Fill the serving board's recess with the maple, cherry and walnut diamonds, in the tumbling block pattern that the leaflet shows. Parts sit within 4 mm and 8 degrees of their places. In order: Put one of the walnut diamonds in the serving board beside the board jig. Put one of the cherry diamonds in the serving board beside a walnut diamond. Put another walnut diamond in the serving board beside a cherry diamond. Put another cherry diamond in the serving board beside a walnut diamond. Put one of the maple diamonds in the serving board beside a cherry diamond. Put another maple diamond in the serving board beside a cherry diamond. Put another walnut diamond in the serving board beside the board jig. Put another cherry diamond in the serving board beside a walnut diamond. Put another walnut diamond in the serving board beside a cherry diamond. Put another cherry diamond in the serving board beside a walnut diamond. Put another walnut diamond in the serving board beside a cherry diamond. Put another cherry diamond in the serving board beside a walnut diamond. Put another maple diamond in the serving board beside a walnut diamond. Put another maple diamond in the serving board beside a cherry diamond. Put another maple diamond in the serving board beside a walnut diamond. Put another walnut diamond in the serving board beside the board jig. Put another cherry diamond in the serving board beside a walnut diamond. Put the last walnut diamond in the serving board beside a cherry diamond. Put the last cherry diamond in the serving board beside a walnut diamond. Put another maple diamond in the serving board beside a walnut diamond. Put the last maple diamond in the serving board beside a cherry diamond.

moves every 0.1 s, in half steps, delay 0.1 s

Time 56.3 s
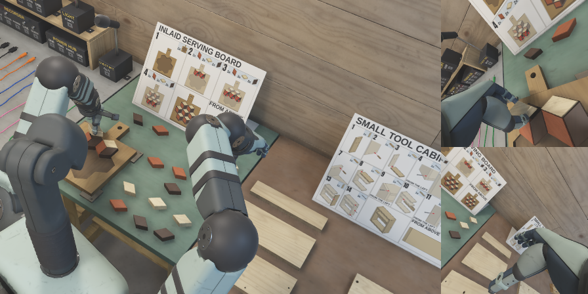C547 R534705429500600500567500574080t513490603i518589604m503590605r489590602e519653342 L429774512491598484498484401016t513480604i512442605m505462553r491464547e430669447

hold
hold
L501498498
L501500498
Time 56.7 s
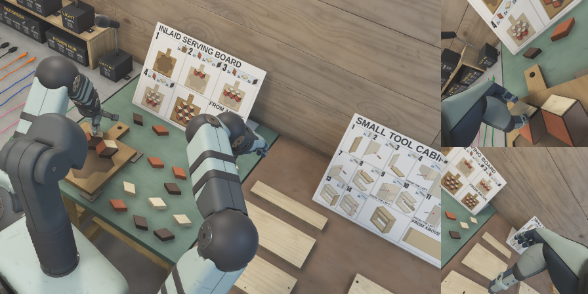C547 R534705429500600500567500574080t513490603i518589604m503590605r489590602e519653342 L429774512491598484498484401016t513480604i513442605m505462553r491463547e429669447

L500504500
L500504500
L501504498503500500500
L501504496
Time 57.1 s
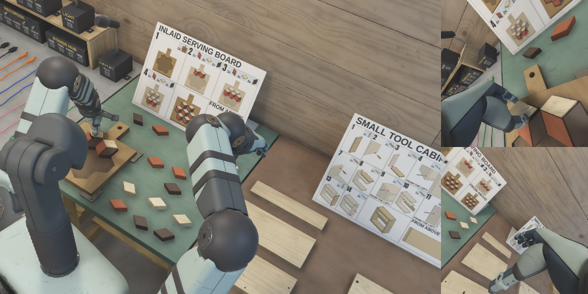C547 R534705429500600500567500574080t513490603i518589604m503590605r489590602e519653342 L429775513491598485498485401016t513480604i513442605m505462553r491463547e430670448

L500506494
L498508496
L500510497
L500510497500500500500
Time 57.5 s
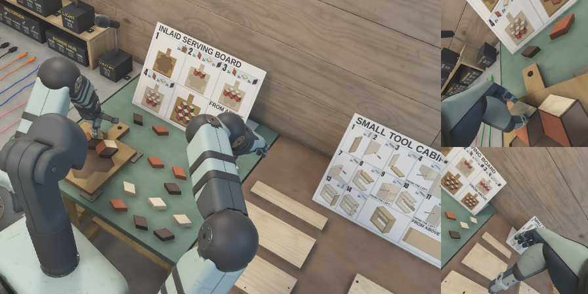C547 R534705429500600500567500574080t513490603i518589604m503590605r489590602e519653342 L429777512491598485498485401016t513480604i513442605m505462553r491463547e430671448

L500508497
hold
hold
Lt501488497i502512497
Lt501494499i501506499
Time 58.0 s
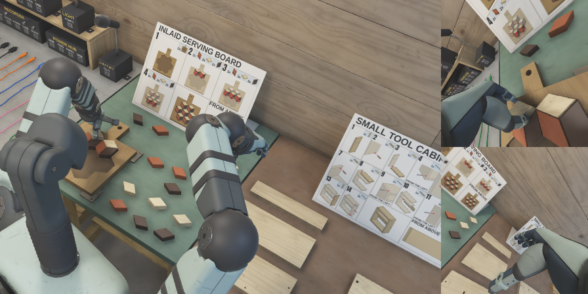C547 R534705429500600500567500574080t513490603i518589604m503590605r489590602e519653342 L429778512491598485498485401016t513480604i513442605m505462553r491463547e430672449

Lt500501500i499500500
Li500499500
Lt500501500
Li501499500
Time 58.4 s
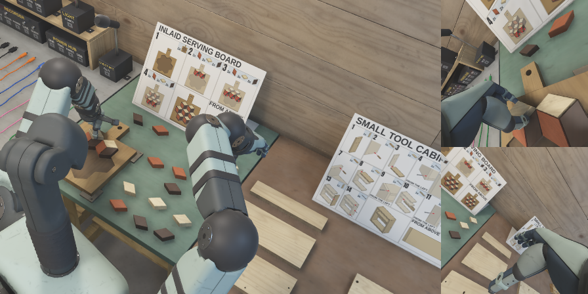C547 R534705429500600500567500574080t513490603i518589604m503590605r489590602e519653342 L429778512491598485498485401018t513482604i512440606m505462553r491463547e430672449

Lt500501500i500499500
Lt500505500i500494500m500500501r500500501
Li500495500m500501504r500501504
Lt500503500i500497500m500500505r500503505
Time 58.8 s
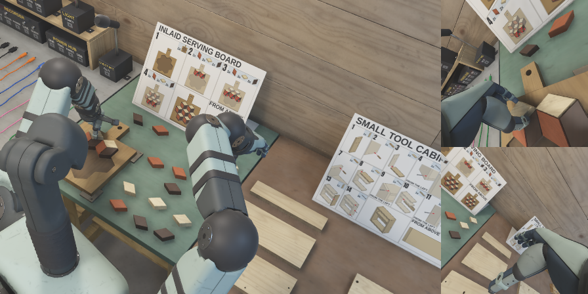C547 R534705429500600500567500574080t513490603i518589604m503590605r489590602e519653342 L429778512491598485498485401022t513484604i513437606m505462553r491463547e430672449

Lm500500505r500502506
Lm500500505r500501505
Lm500501504
Lm500501504r500500502
